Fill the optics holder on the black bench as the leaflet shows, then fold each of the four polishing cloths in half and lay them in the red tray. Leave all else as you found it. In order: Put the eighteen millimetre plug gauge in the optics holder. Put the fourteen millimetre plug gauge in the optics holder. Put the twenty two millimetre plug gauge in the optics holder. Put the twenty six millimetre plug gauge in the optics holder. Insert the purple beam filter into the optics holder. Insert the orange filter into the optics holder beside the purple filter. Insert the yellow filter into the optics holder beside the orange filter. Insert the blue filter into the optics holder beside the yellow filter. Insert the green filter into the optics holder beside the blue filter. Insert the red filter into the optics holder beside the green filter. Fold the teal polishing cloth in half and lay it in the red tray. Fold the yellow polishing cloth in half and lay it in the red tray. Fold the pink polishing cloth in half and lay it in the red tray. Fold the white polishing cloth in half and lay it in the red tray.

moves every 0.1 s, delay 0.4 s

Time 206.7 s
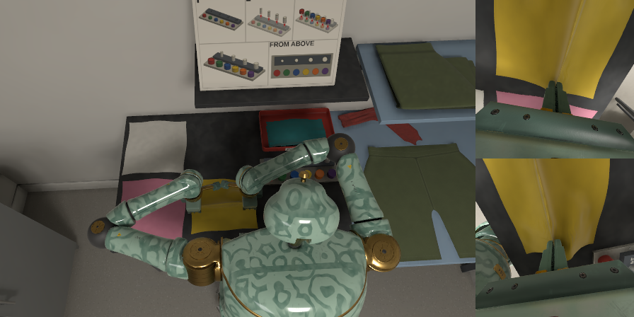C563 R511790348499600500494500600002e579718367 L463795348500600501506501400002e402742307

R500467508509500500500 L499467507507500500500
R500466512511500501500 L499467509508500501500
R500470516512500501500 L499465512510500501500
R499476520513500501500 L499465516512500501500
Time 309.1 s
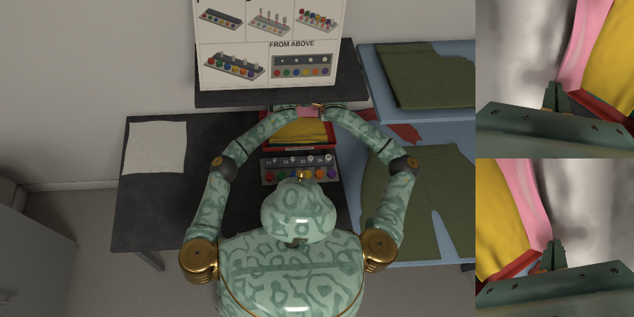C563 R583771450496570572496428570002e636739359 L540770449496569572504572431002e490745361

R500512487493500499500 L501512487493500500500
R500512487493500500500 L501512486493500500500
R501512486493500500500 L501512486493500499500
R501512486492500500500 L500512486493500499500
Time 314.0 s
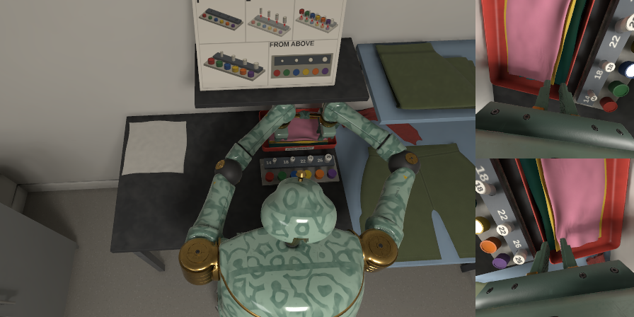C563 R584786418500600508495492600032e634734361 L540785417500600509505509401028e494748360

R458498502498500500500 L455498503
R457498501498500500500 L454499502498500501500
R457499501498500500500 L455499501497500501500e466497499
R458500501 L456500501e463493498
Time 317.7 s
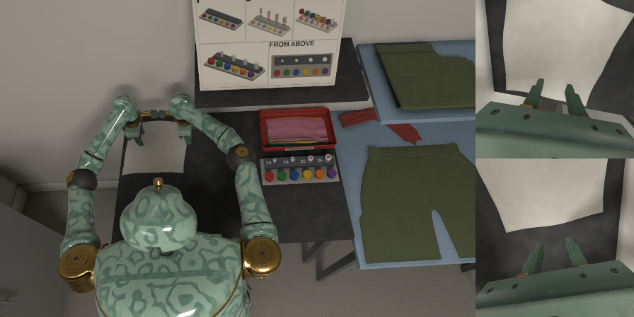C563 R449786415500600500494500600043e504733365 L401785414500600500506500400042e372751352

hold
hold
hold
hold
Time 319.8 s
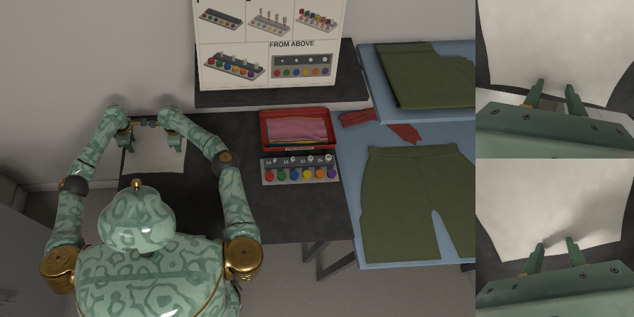C563 R439802414500600500495500600043e491741363 L390800414499600499506499400042e362760349

R500501500 L500501499
R500502500 L500503499
R500504499 L500505500
R500504499 L500505500
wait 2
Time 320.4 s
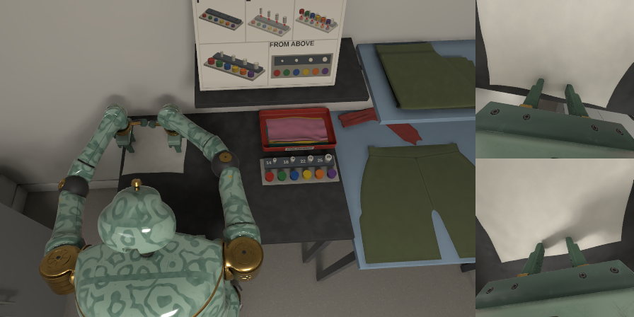C563 R439802414500600500494500600043e491741363 L390801414499600499506499400042e362760349

hold
R500503500
hold
hold
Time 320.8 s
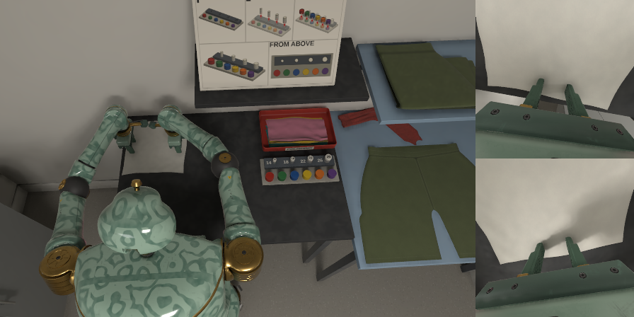C563 R439803414500600500494500600043e491742363 L390802414499600500506500400042e363761349

R500503499500500500492 L501503499500500499493
hold
L500503499500500500490
R501503501
L500503500500500500508
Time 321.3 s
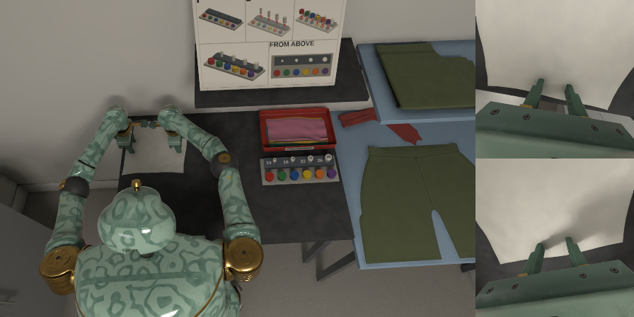C563 R439803414500600500494500600043e491742363 L390802414499600500506500400042e363761349

hold
hold
hold
R501503501500500500494 L500503499499500500494
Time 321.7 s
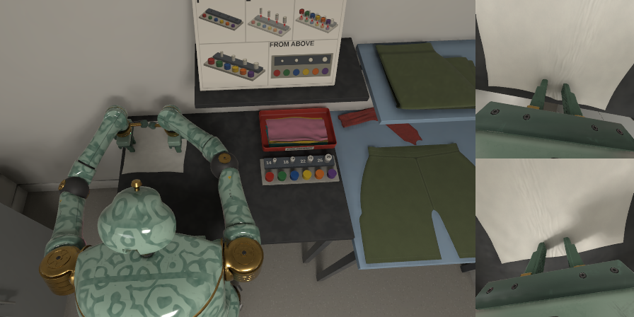C563 R439803414500600500494500600035e491742363 L390802414499600500506500400028e362761349

hold
hold
hold
R501503501501501500493 L500503500500500499493
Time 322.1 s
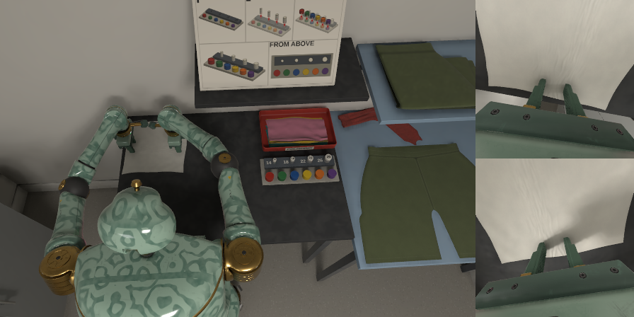C563 R439803414500600500494500600035e491742363 L390802414500600500506500400036e362761349

hold
R500503501500500500500
hold
R501503501500500500494 L500503500500500500493
hold
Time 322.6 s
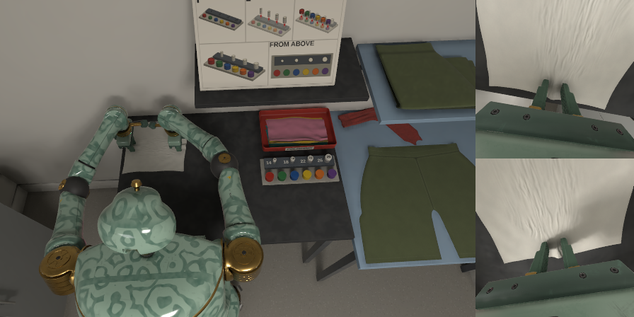C563 R439803414500600500494500600025e491742363 L390802414500600500506500400025e363761349

hold
hold
R501503501500500500492 L500503499499500500493
hold
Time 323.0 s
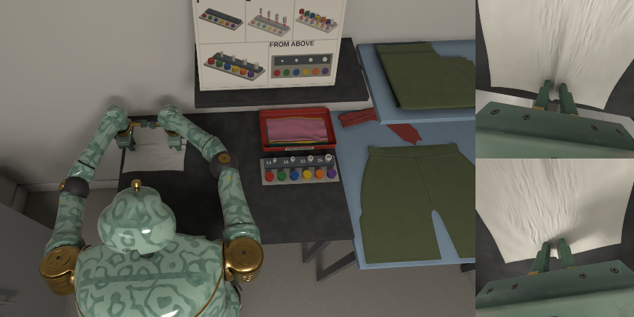C563 R439803414500600499494501600020e490742363 L390802414500600500506500400019e362761349

L500503500500500500500
hold
hold
hold
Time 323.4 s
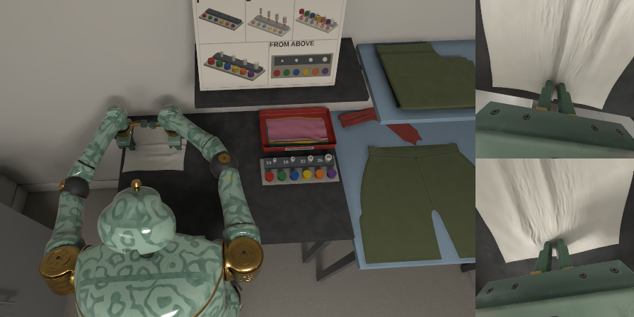C563 R439803414500600499494501600013e490742363 L390802414500600500506500400013e363761349

R501502500501500500496 L500502500500500500496
R501502500501500500490
R501501501500501500497 L500500499500500500497
R501500501500501499505
R501499500500500499495 L499499499
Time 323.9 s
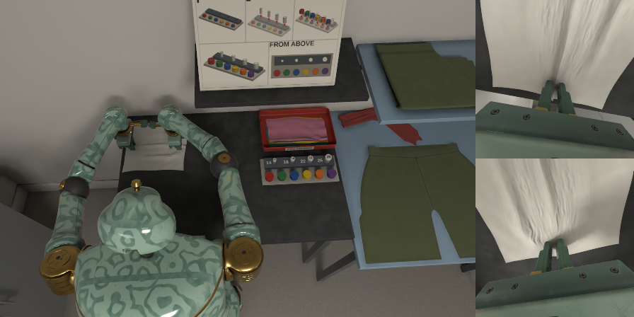C563 R439803414500600499494501600013e490742363 L390802414500600500506500400013e363761349

hold
L500499500
hold
hold
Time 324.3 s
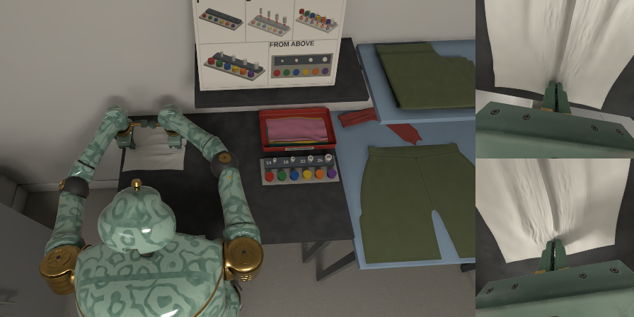C563 R439803414500600500495500600005e491742363 L390802414500600500506500400002e362761349

hold
hold
hold
hold
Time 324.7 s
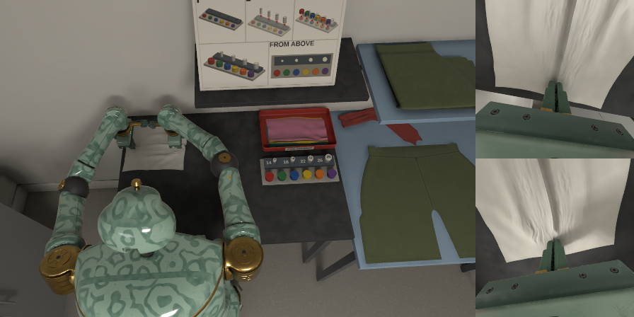C563 R439803414500600500494500600002e491742363 L390802414500600500506500400002e362761349

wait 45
R500494500 L500494499
R500488501 L500488498
R500480502502500500500 L499480498501500500500
R500474502504500500500 L499474498503500500500
R500470502508500501500 L500470499508500501500
R500469501513500501500e524481504 L500470499513500501500
R501472501515500501500e526481503 L500472500515500501500
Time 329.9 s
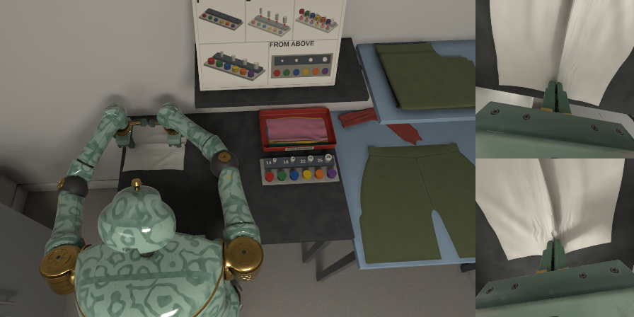C563 R439801414500600500494500600002e491741363 L390800414500600500506500400002e362760349

R501474500516500501500 L500474501515500500500
R500478501515500501500 L500478502515500501500e489507493
R500480501515500501500 L499480501516500501500
R500482501515500500500 L500482500516500501500
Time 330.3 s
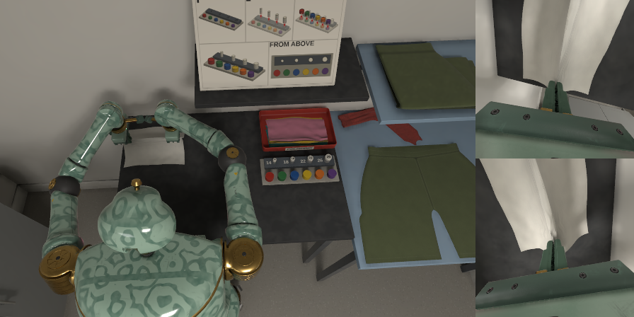C563 R439789416499599511494489599002e497735365 L390789414499599511506511401002e356757348

R500482501516500500500 L499483501516500501500
R500484501516500501500 L500484501515500501500
R500484502516500501500 L500485501515500501500
R500483502516500501500 L500483502516500500500
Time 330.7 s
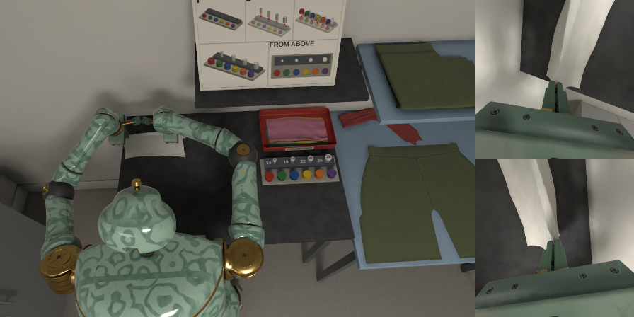C563 R439779416497593536495464593002e506729365 L390778415498593536505536407002e351759345

R501482502515500500500 L500482502516500500500
R504480502515500500500 L503480503515500501500
R507479504516500501500 L507480503515500501500
R510480504516500501500 L510480504516500501500
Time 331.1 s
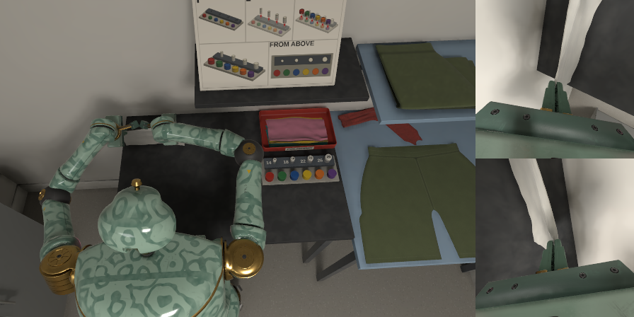C563 R439773417496584554495446584002e510726365 L390772415497584553505554416002e347762342

R512482504515501501500 L512482504515500501500
R516486504513501500500 L516486504513500501500
R521491504510500500500 L520491503510500500500
R525494504507500500500 L524494503508500500500
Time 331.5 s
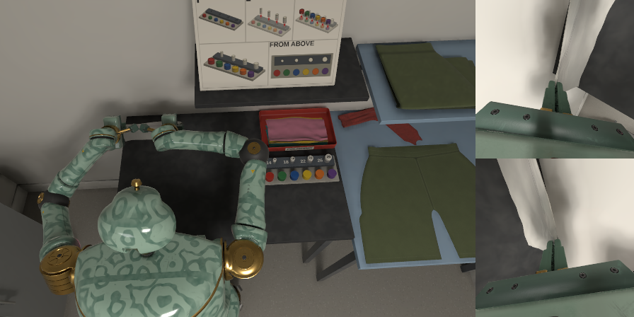C563 R441764419495568573496427568002e514723364 L392763417496568573504573432002e346764339

R526496503505500500500 L526496503506500500500
R522497502504500500500 L521497503504499500500
R515499502 L515498501
R507500501501500500500e505499498 L507499500501500500500
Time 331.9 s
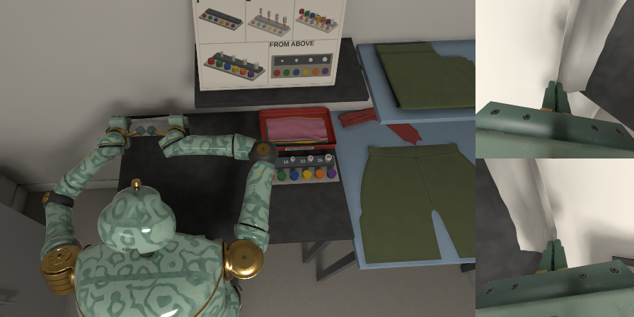C563 R448759420495554584497416554002e521723363 L399758419496555584503584445002e349766340

Re501497499
hold
R500499499
hold
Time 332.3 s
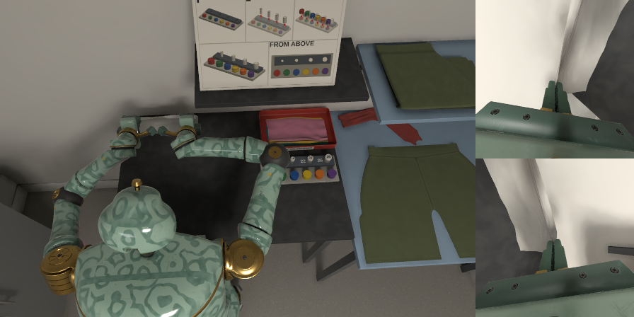C563 R456758422495551586497414551002e530724361 L407758420495551586503586449002e355768343

hold
hold
hold
hold
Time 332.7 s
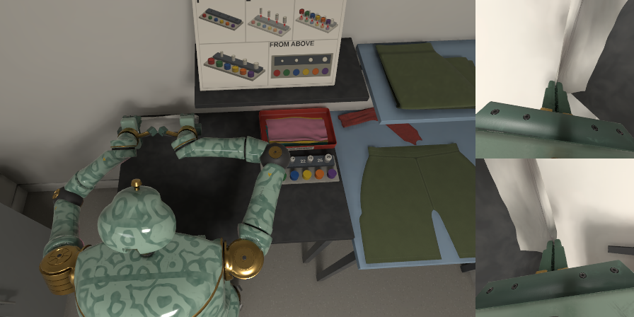C563 R456759422495550586497414550002e530724361 L407758420495550586503586450002e356767343

hold
hold
hold
hold
